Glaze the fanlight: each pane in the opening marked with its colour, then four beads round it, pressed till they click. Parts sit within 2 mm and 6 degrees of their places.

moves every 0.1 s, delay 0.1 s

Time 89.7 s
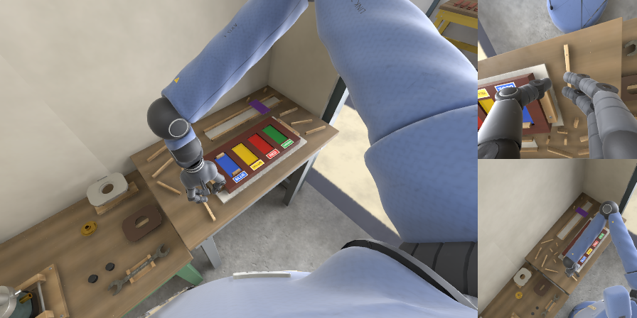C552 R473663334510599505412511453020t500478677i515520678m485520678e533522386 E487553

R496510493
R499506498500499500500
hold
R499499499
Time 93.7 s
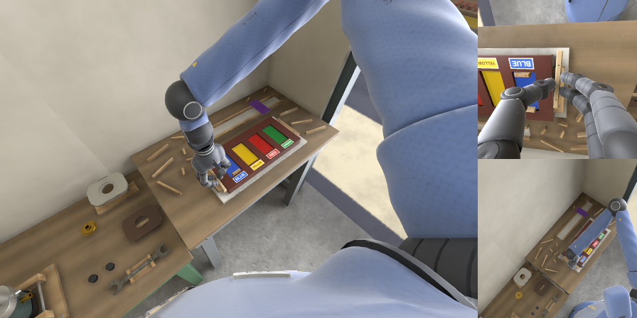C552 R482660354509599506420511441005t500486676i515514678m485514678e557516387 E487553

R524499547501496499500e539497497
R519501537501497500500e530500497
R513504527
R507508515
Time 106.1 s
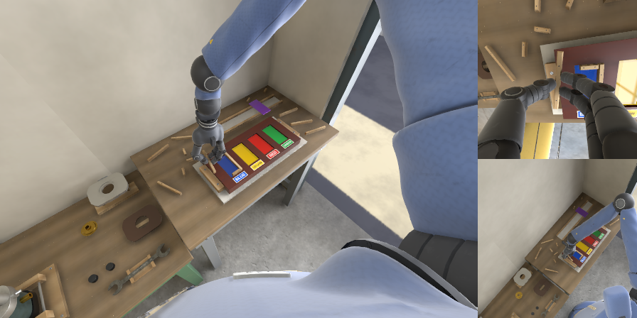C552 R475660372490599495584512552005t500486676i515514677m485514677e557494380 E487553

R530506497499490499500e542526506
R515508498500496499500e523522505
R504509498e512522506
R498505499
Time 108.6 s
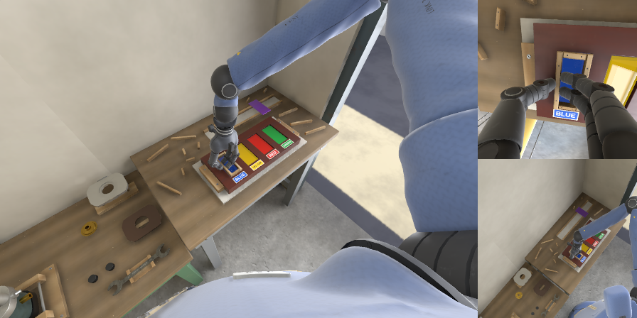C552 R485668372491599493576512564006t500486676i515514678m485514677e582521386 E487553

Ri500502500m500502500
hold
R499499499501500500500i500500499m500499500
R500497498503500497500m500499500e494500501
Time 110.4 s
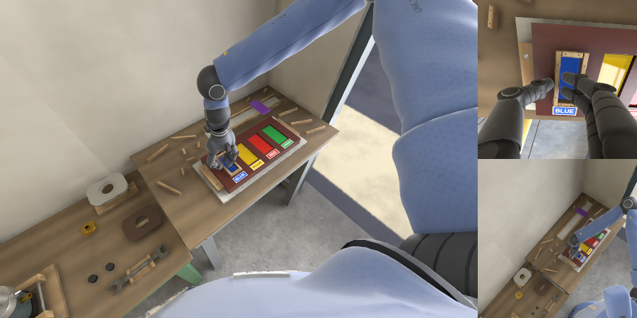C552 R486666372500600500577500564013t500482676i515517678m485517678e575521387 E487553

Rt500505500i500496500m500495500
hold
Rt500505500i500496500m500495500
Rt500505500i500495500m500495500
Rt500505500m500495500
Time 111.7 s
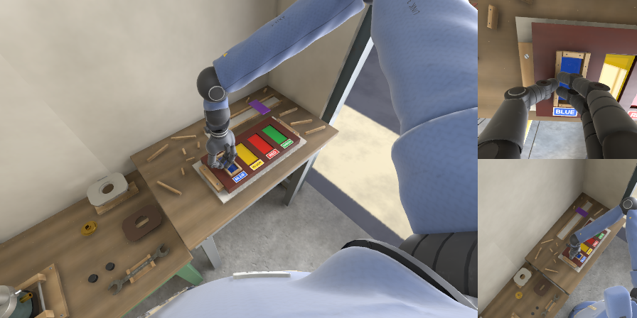C552 R485667372500600500577500564000t500491676i515509678m485508678e574522388 E487553

hold
hold
R499501500t500502499i500498499m500497499
R497493503t500499500i500499500m500499500
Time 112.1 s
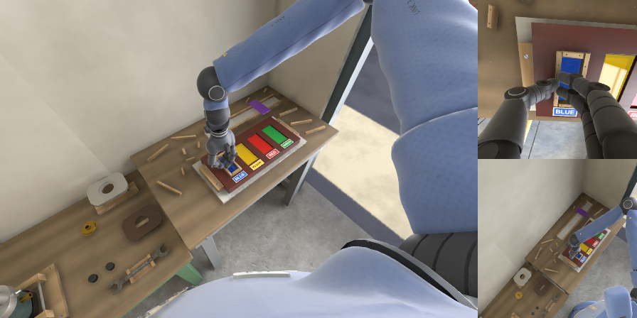C552 R485667372500600500577500564000t500491676i515509678m485508678e574522388 E487553

R487486514500503501500t500498500i500502500m500502500
R477482526499507501500t500496500i500504500m500505500
R467486539498516503500t500488500i500513500m500513500e490502502
R461493548498523505500i500511500e488509503
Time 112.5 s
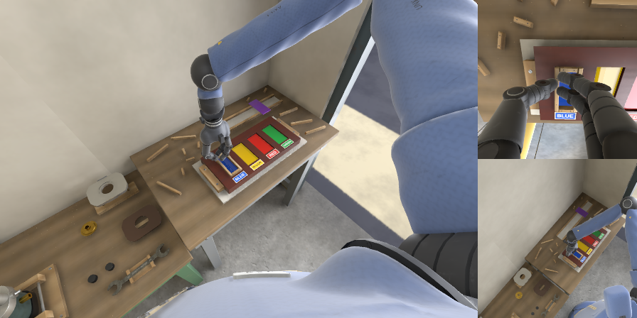C552 R478662380499600499582502558000t500488676i515510677m485510678e573520387 E487553

R460497551498526505500i500508501e487518505
R461500549499526505500e486521505
R466504542500520505500
R474509531500513504500
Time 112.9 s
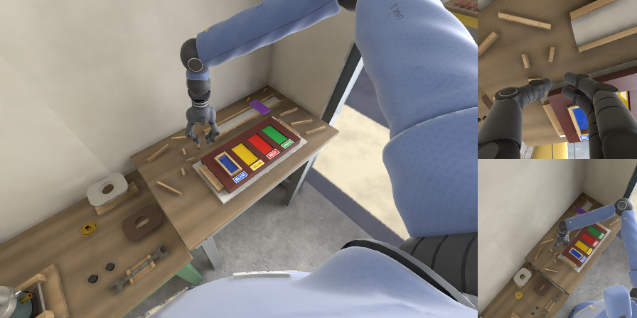C552 R461662402491600497597510524019t500479676i515520678m485520678e567525388 E487553

R484509517501507502500
R492510506
R496506501
hold
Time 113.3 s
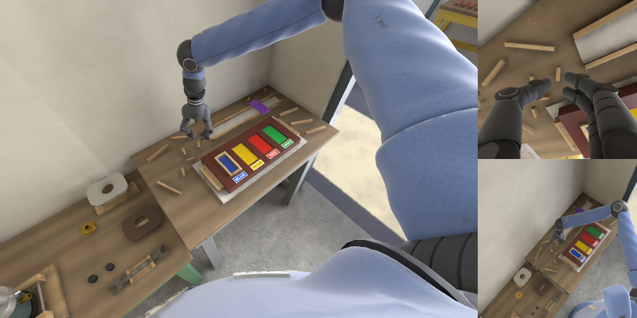C552 R455666409489599498598512515020t500479676i515520678m485521678e561531389 E487553

hold
hold
R498505498
R497512498
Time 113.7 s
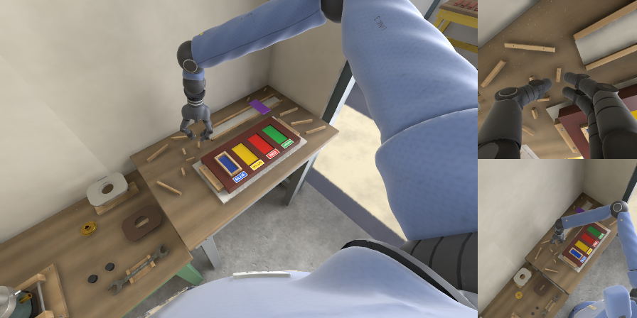C552 R455666409488599498598512515020t500479676i515520678m485521678e561532390 E487553

R496519499500501500500
R497521499
R498519498
R499515499
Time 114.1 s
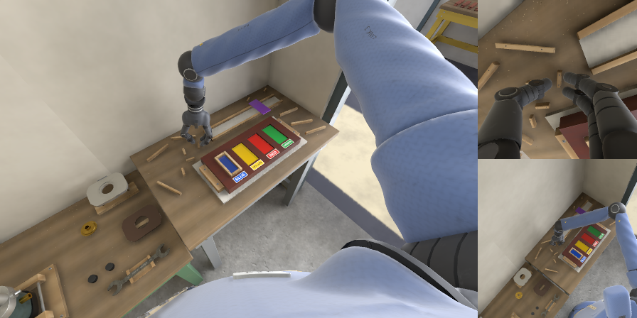C552 R454675409488599498598512514020t500479676i515520678m485521678e559537390 E487553

R499510499
R500506498
hold
Ri500501500
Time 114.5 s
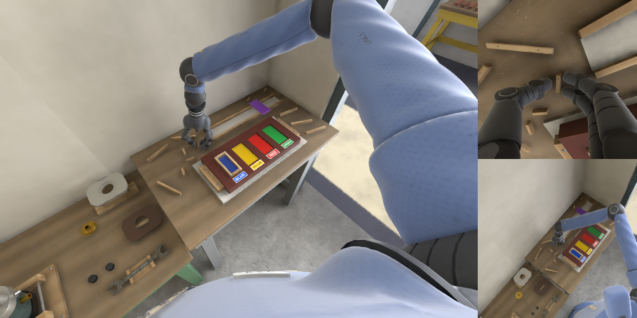C552 R454679409488599498598512514019t500479676i515519678m485520677e558540391 E487553

Rm500501501
Ri500502501
Rt500503501i500498501m500498501
Rt500504501i500496501m500496501
Rt500504500
Rt500506500i500495500m500495500
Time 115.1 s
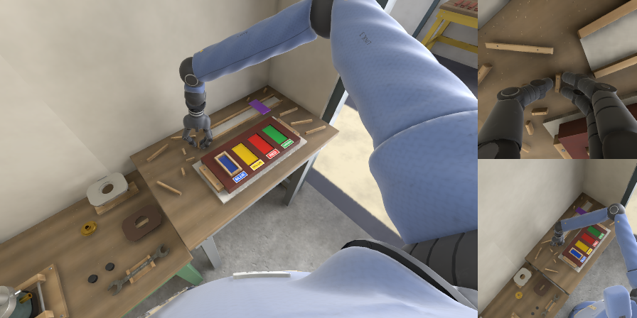C552 R454679409488599498598512514014t500481677i515517678m485518678e558540391 E487553

Rt500506500i500495500m500495500
Rt500505500i500495500m500495500
Rt500502499i500499500m500499500
Rt500505497i500496498m500497498
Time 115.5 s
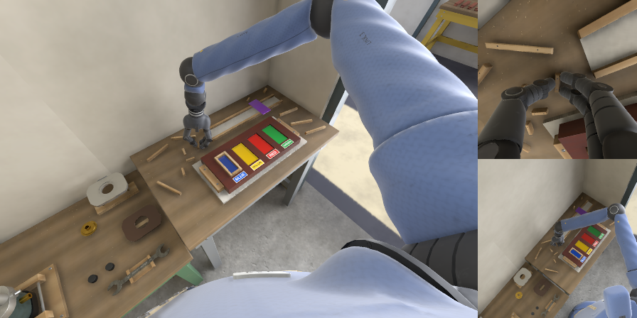C552 R454679409488599498598512514007t500485678i515514679m485514679e558540391 E487553

Rt500509496i500494497m500494497
Rt500510495i500493497m500493497
R499499498t500510496
R499493498
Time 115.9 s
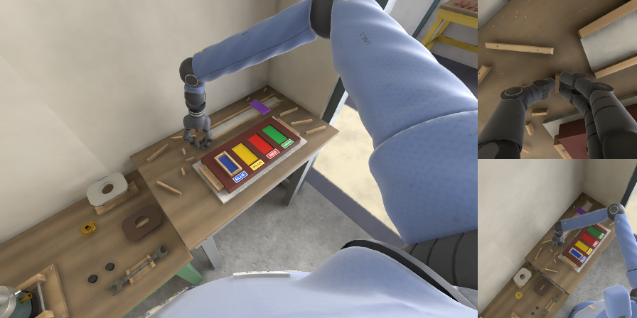C552 R454679409488599498598512514005t500486676i515513678m485514678e558540391 E487553

R500483499
R503470499500502500500e509483499
R507462498500505500500e515478498
R519464495500514500500e527482497
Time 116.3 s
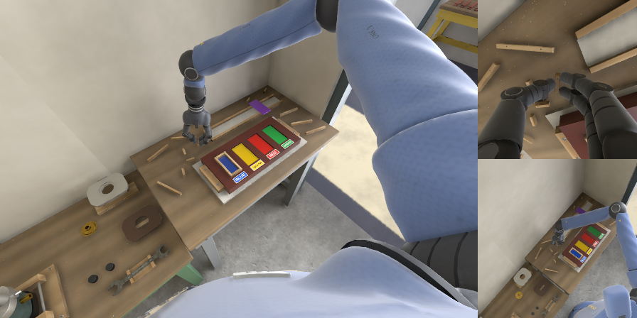C553 R455671409488599499599512512005t500486676i515513678m485514678e560537390 E487553

R534473491500525500500e541491496
R551482489500536500500e553499494
R561491487499543500500e559505491
R562497486499545500500e557509489
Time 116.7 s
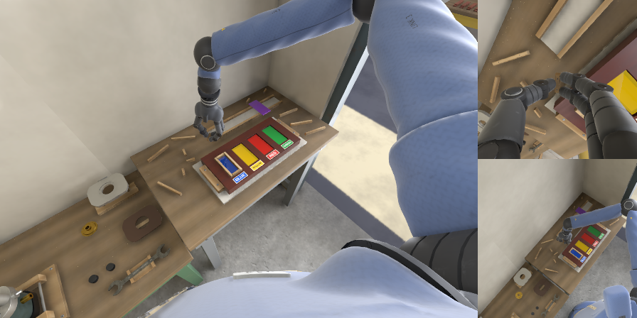C552 R473661405488599504595513470005t500486676i515513678m485514678e578531388 E487553

R557499486499541499500e551506488
R546502488499529499500
R533505491499517499500
R518508495500508499500
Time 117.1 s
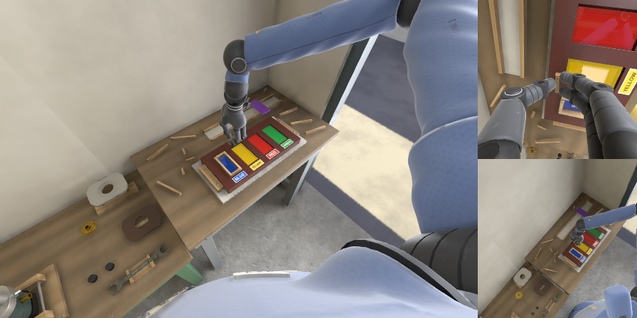C552 R496661401491599509565512425005t500486676i515513678m485514678e603533383 E487553

R506509498500503499500
R500506499
hold
hold
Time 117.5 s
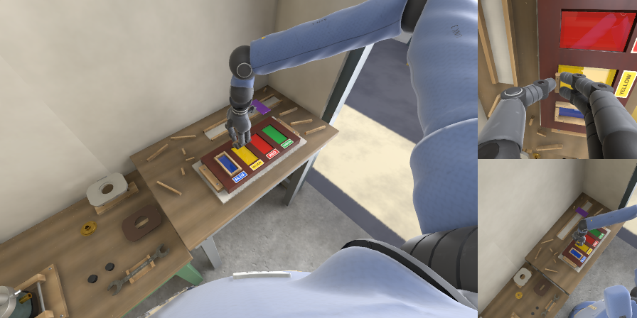C552 R498664400492599509563512424005t500486676i515513678m485514678e604535382 E487553

hold
hold
hold
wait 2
R500500499501501499500
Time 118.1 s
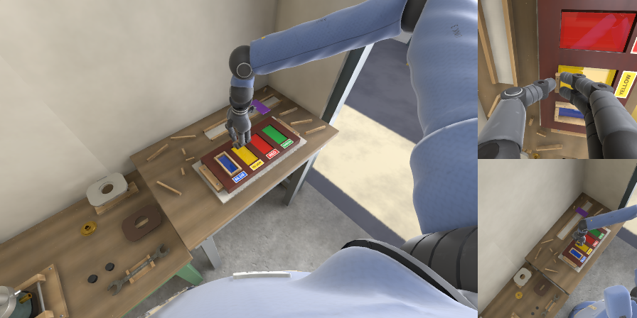C552 R498664400492599509564512424005t500486676i515513678m485514678e604535382 E487553

R501502498502502498500
R501504498
R500504498
R500504499500501500500
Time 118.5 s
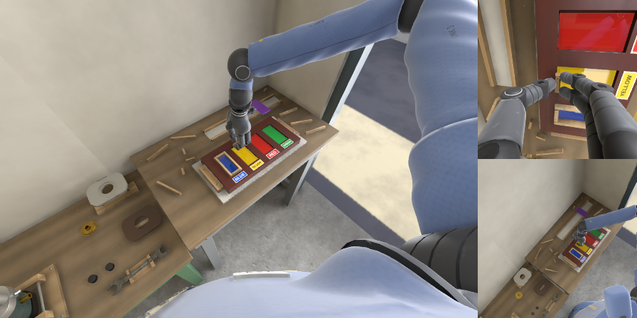C552 R499666400494599511562512423005t500486676i515513678m485514678e602536383 E487553

R499504499
R499504499
R499503499
hold
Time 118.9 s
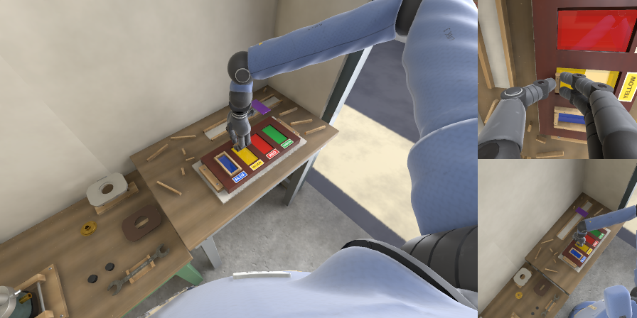C552 R499668400494599511562512422005t500486676i515513678m485514678e602537383 E487553

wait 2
Rt500505498i500496499m500496499
Rt500501500i500499500m500499500
Rt500498500i500502500m500502500
Rt500497500i500503500m500503500
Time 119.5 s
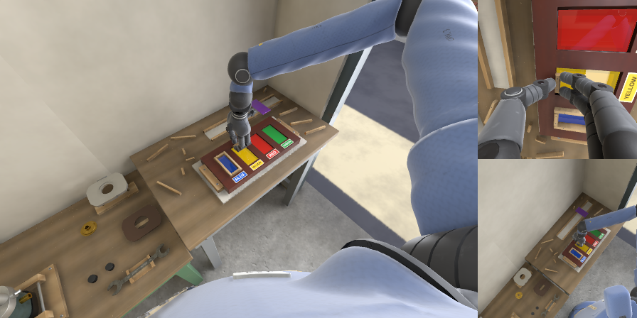C552 R499668400494599511562512422006t500486677i515514678m485514678e602538383 E487553

hold
hold
Rt500498500i500501500
Ri500501500
R499498499499500499500
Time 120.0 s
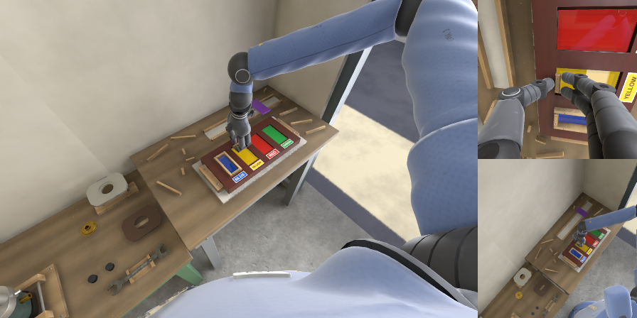C552 R499668400494599511562512422013t500482677i515517678m485517678e602538383 E487553

R499496499496499497500
R499494499493498496500
R498494499493498496500
R498495500495499497500
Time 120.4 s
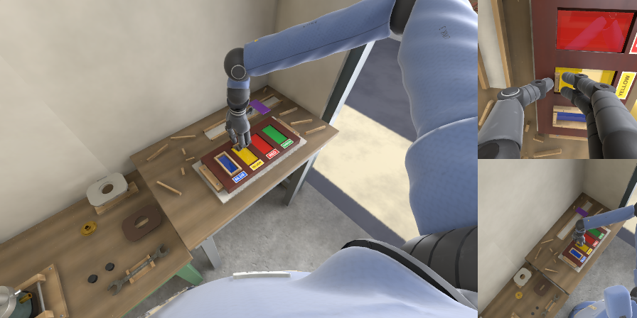C552 R499667400499600502564503423014t500481677i515517678m485517678e598536384 E487553

hold
hold
hold
hold
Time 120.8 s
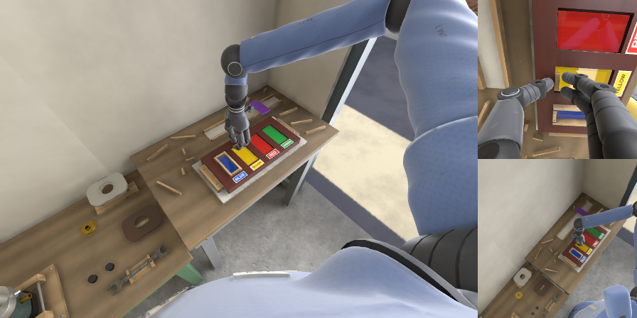C552 R499666400500600500564500423014t500481677i515517678m485517678e597536385 E487553

Rt500504500i500496500m500496500
Rt500505500i500495500m500495500
Rt500505500i500495500
Rt500505500i500495500m500495500
Rt500505500i500495500m500495500
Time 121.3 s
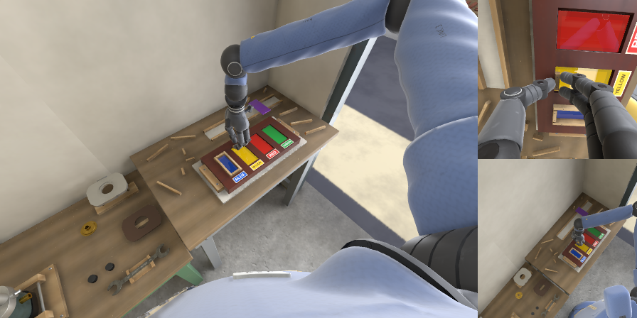C552 R499666400500600500564500423005t500486677i515513678m485513678e597536385 E487553

Rt500505500i500495500m500495500
Rt500503499i500497499m500498499
R500500498t500504498i500497498m500497498
R500502498t500505498i500495498m500496498
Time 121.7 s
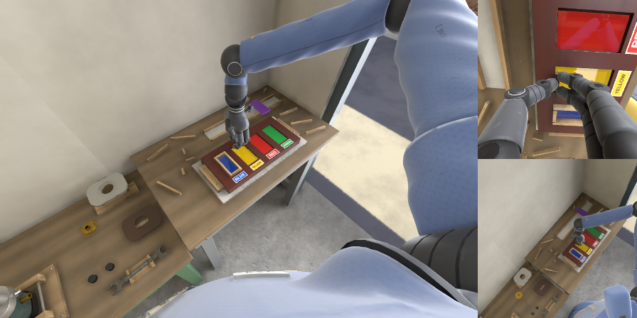C552 R499666400500600500564500423000t500490677i515509678m485509678e597536385 E487553

R500506498
R500509499e498505501
R500509499m500497500
hold
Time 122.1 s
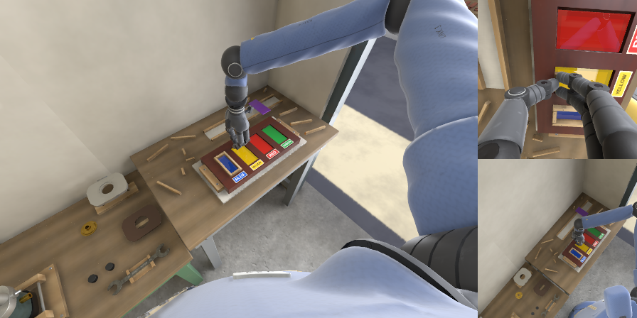C552 R499667401500600501564501423000t500492676i515507677m485508677e596536385 E487553

hold
R499501498t500502500i500498500m500499500
R495494498499501500500t500496500i500504500m500505500
R481486498500506500500t500489501i500511501m500511501
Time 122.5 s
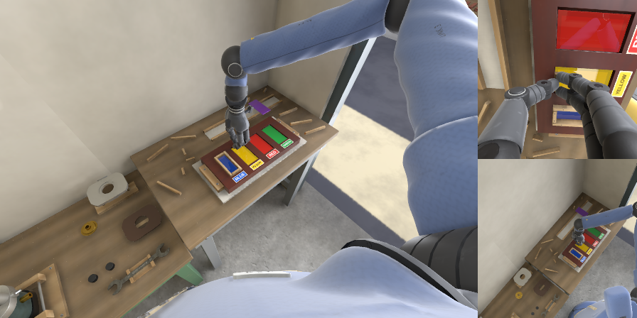C552 R499667401500600501564501423000t500492676i515507678m485507677e596535385 E487553

R467481497501512500500t500486501i500513501m500513501
R458485496502524500500m500509501
R455492496502536501500t500495500i500505500e465506508
R456497497503542501500
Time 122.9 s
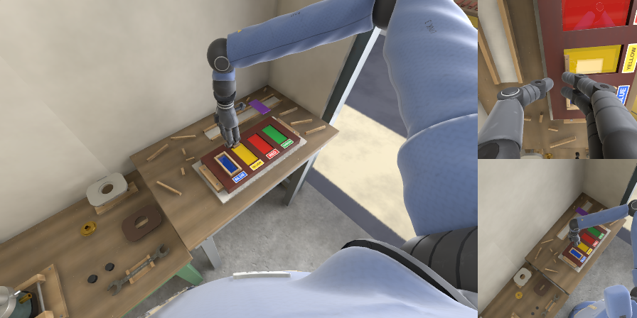C552 R487661400500600501547501412017t500479677i515519678m485519678e587535387 E487553

R457499498503543501500
R457499498503543500500
R457499497503544500500
R456499496504544499500e449510503
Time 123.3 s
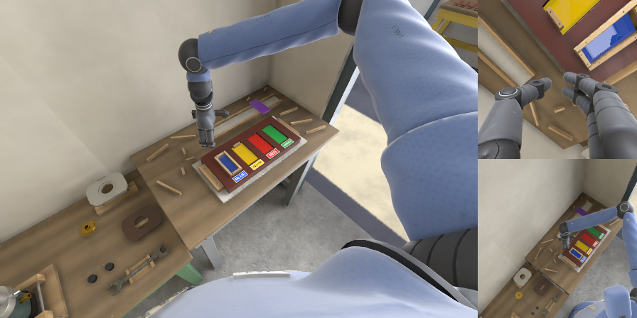C552 R469660399501600505485505401020t500478677i515520678m485520678e569539390 E487553

R455499497503545498500e445510501
R453499498503546498500e441512498
R455504497502539498500e442506495
R460507498502528499500e445493492
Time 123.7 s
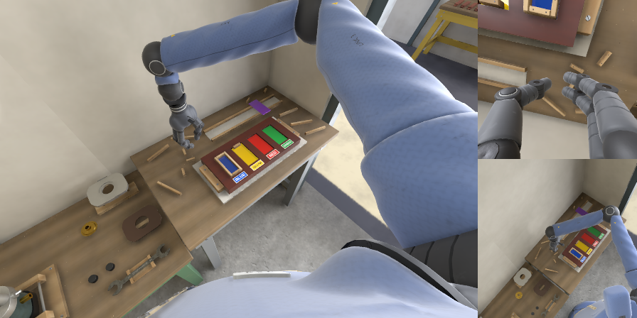C552 R450662398508599506427510433020t500478677i515520678m485520678e546545390 E487553

R472509499502516499500e461489493
R487509499501507500500e480494496
R497507499e494498499
Re499502500
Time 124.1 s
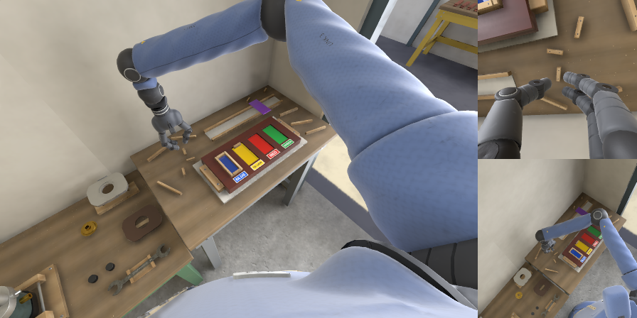C552 R438665398512599505411513457020t500478677i515520678m485520678e529540387 E487553

hold
R499499499
hold
R500503499e497496499
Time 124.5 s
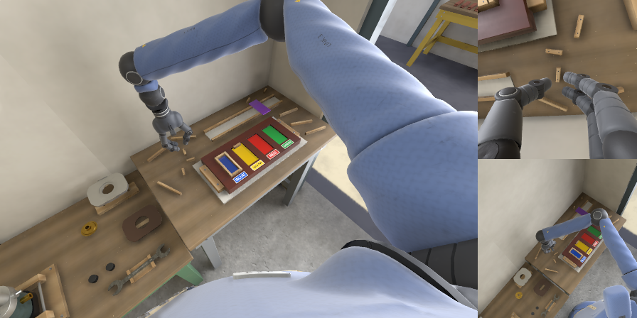C552 R437667398511599505411512457020t500478677i515520678m485520678e528541387 E487553

R502509500e494492498
R502515500500499500500e495499499
R502520500e497508500
R502521500
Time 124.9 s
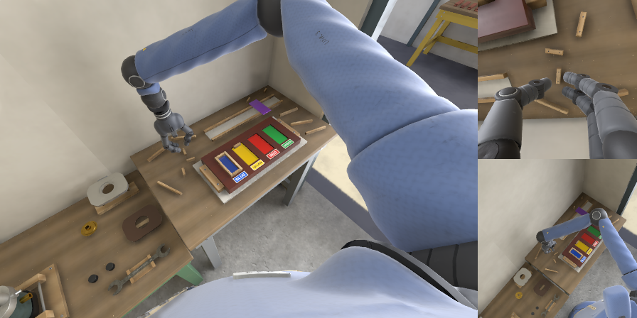C552 R438671398511599505411512456020t500478677i515520678m485520678e527539387 E487553

R501518499
R499511499
R499507499
R499503498
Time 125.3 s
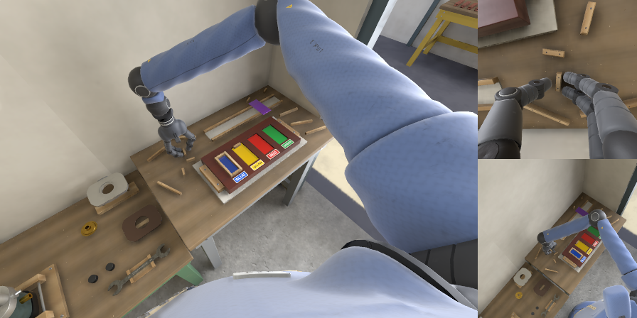C552 R439678398511599505411512456020t500478677i515520678m485520678e526543387 E487553

Rm500501500
hold
hold
Rt500505500i500496500m500496500
hold
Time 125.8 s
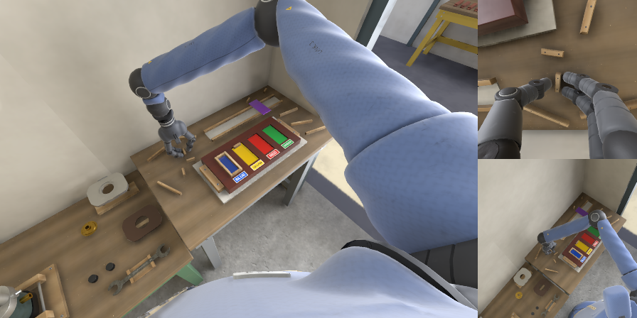C552 R439679399511599505411512456019t500478677i515520678m485519678e526544387 E487553

Rt500505500
Rt500505500i500496500m500496500
R500500499t500505500i500496501m500496501
Rt500505500
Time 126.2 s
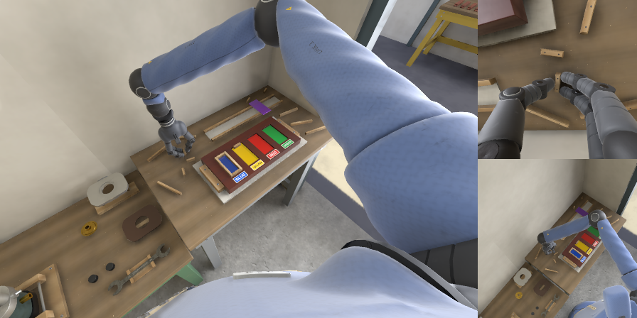C552 R439679399511599505411512456008t500485677i515515678m485515678e526544387 E487553

Rt500502499i500500499m500499500
Rt500506497i500497498m500497498
Rt500509496i500494497m500494497
Rt500509495m500494497
